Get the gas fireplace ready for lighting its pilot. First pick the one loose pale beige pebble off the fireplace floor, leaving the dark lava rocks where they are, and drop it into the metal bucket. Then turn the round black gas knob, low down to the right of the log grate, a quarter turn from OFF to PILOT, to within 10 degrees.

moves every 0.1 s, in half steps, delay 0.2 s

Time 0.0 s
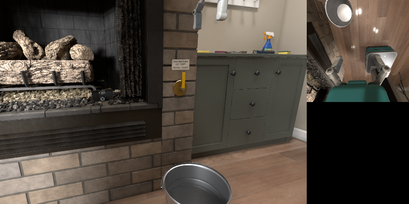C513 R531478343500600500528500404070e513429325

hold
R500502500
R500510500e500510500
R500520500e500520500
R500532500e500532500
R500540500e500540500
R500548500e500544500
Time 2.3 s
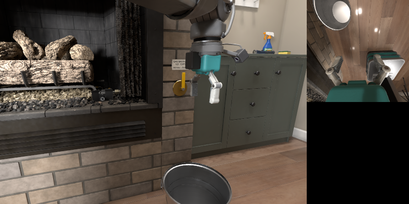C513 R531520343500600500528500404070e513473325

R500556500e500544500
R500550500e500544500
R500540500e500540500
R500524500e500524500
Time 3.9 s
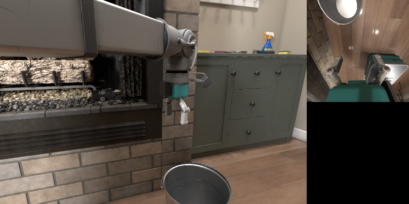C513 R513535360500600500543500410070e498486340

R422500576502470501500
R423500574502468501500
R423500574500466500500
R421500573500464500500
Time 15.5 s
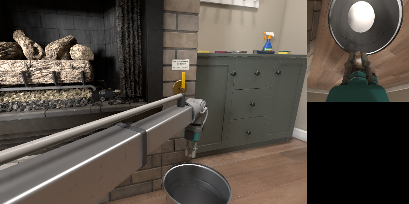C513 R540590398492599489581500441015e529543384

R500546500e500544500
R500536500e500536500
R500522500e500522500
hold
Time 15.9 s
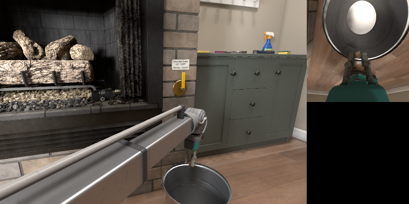C513 R540600398492599489581500441015e529552384

hold
hold
hold
R498500499500500500523
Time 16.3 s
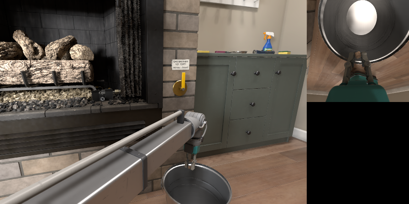C513 R540601398492599489581500441015e529553384

hold
R500500500
hold
hold
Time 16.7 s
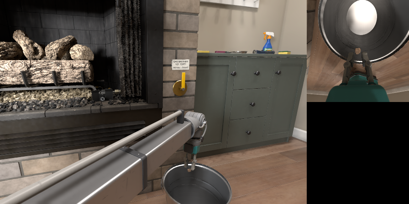C513 R540601398492599489581500441024e529553384

hold
hold
hold
hold
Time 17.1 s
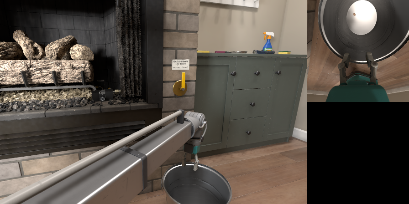C513 R540601398492599489581500441038e529553384

hold
hold
R500498500
R500492500
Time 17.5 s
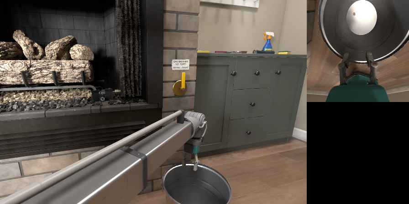C513 R540601398492599489581500441038e529553384

R500482500e500482500
R500470500e500470500
R500458500e500462500
R500450500e500456500
R500440500e501454503
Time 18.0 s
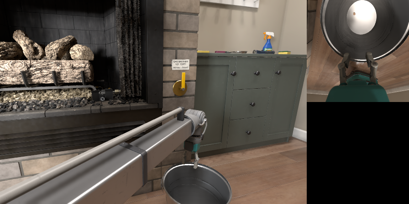C513 R540597398492599489581500441038e529547384

R500442500e501456503
R500442500e500456500
R498442499e500456500
R500440500e500456500
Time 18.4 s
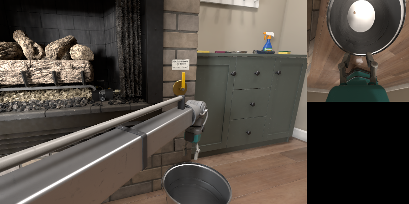C513 R540587398491599488581500441038e529537384

R500442500e500456500
R500442500e500456500
R500440500e500456500
R500442500e500456500
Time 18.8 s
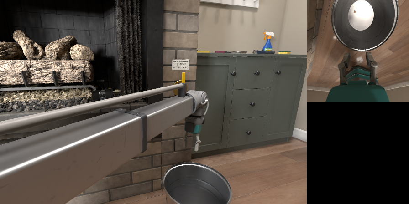C513 R540577398491599488581500441038e529527384

R500442500e500456500
R500442500e500456500
R500442500e500456500
R500442500e500456500
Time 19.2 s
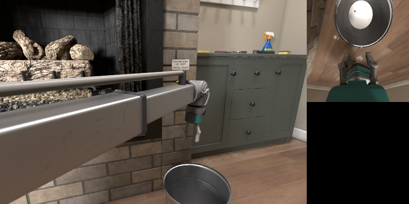C513 R540567398491599488581500441038e529517384

R500442500e500456500
R500448500e498456499
R500460500e497460496
R498474499e498474499
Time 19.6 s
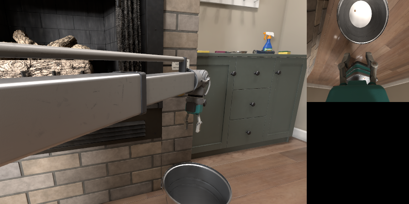C513 R540557398491599488581500441038e529507384

hold
R500500500
hold
hold
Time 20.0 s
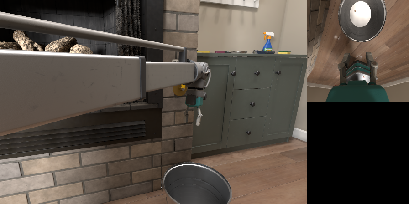C513 R540552398492599489581500441038e529504384

R497500501
R480500507509496500500
R458500514517490502500
R436500522526484503500
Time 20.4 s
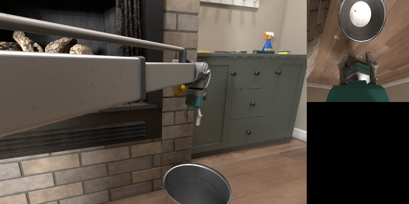C513 R538553399491599491582502442038e527504384

R418498528532482504500
R405494532538480505500
R398488535541478504500
R396484536541476504500
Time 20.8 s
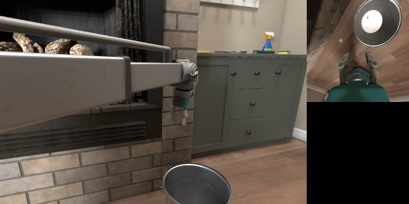C513 R521552405488599512588516455038e513504378

R396480536540478506500
R397476537538478505500
R398472540538478505500
R400470541538478505500
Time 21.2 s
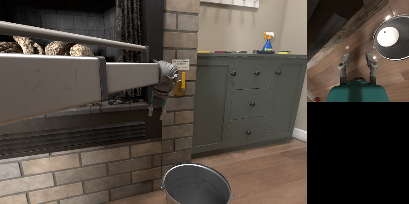C513 R499548412481591538593529477038e496504373

R400466541537480504500
R402466542537480504500
R402464542534480505500
R404464545531482506500
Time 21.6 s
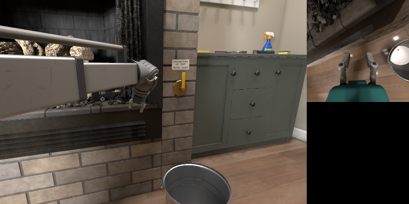C513 R477542421471577557594535500038e480504371

R405462548531484506500
R406464551529484505500
R410468556524486502500
R416482566515492501500
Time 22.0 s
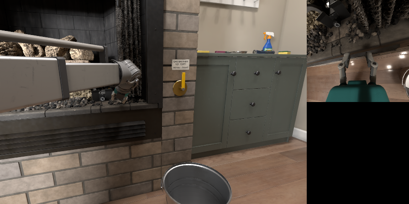C513 R457534431461562568591536520038e467504375

R425494575
R444504577497498501500
R464510574492496498500
R475518557486494497500
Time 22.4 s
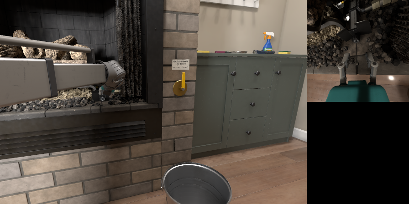C513 R441532446458558570590535526038e454504388

R480522541481492494500
R484522525481494494500
R488520518484494496500
R492516510488494498500
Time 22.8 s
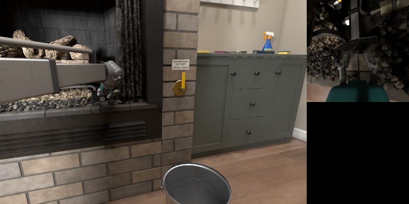C513 R436537456457567560590534526038e451504403

R494512506490496497500
R496506503
R500502500
R501500498498500499500
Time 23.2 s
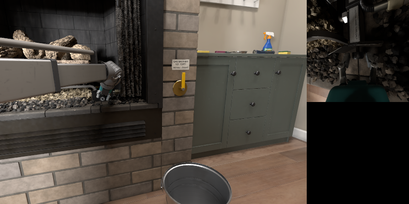C513 R435539458457572554590535526038e449504407

hold
R500498500500500500493
hold
R502500501499500502464
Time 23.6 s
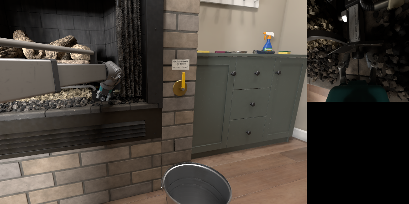C513 R435539457457572554590535526036e450504407

hold
hold
R500500500
hold
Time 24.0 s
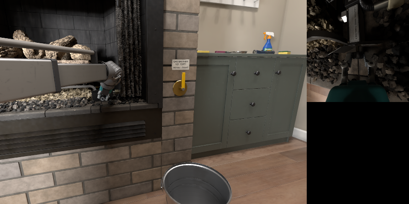C513 R435539457456572553590535526027e450504407

hold
R500500500502500496500
R500500500510502485500
R498500499519502469500
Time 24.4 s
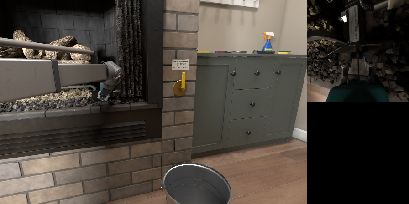C513 R435539457457572554590535526026e450504407

R496500498522502460500
R496500498520500456500
R496500498514500453500
R496500498511500451500
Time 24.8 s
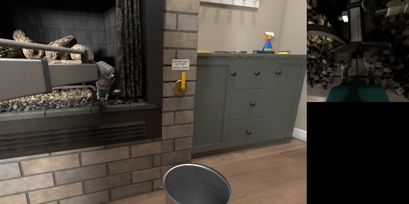C513 R434539457477573565596507527026e440504401

R496500500506500451500
R496500500501502453500
R497502501497504455500
R497500501493506462510
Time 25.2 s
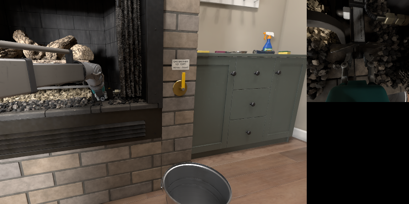C513 R434539457503573568592471526026e428504399

R497500501495504477500
hold
hold
R500502500501500503500
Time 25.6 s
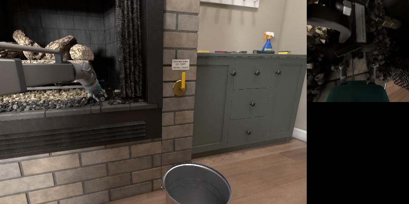C513 R433539457519573566586455525036e421504400

R502502501503496520500
R503500499507494538500
R505498498504494546500
R504500500501496548500
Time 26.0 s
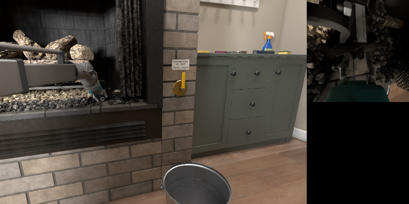C513 R433540457507573568591467526036e426504399

R504500502496498548500
R504500500490500547500
R503500499486500547500
R504500502482498545500
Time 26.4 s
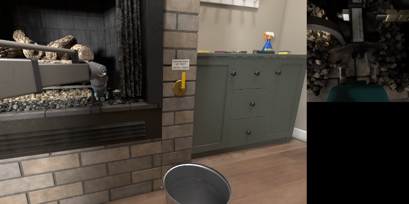C513 R434539457481573566596501527036e439504401

R504500502481498540500
R504500502480498532464
R500500500488498518500
hold
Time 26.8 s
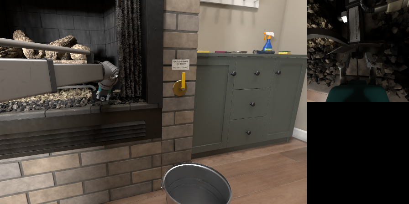C513 R435540457459572555591532526035e449504406

hold
hold
hold
R500500500502500496500
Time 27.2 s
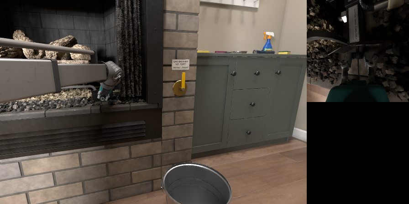C513 R435539458456572554590535526027e450504407

R498500499509500484500
R498500499518502471500
R496500498522502460500
R496500498522500455500
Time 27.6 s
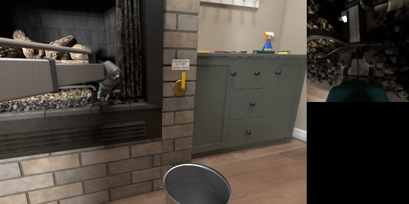C513 R435539457465573558593524527026e446504405

R496500498516500454500
R496500498510500453500
R496500498504500452500
R496500500501502453500
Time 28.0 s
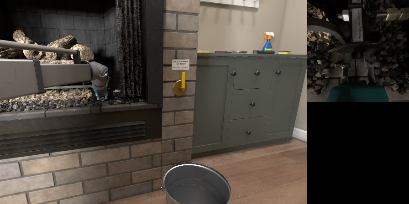C513 R434539457490573568595488527026e434504400

R496500500497504455500
R497500501493506462500
R497500501495504477500
hold
